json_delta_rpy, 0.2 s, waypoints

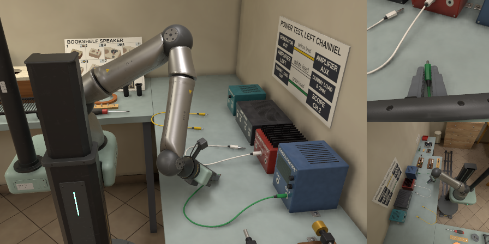R -118 -434 29, 43 -68 -60, -84 -54 0, 11. Camera -948 -229 681, 88 -11 -47, -13 -99 0

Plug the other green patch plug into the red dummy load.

{"arm": {"position": {"x": 5.4, "y": -17.0, "z": 22.0}, "rotation": {"roll": 0.0, "pitch": 0.0, "yaw": -4.0}, "grip": 0.00}}
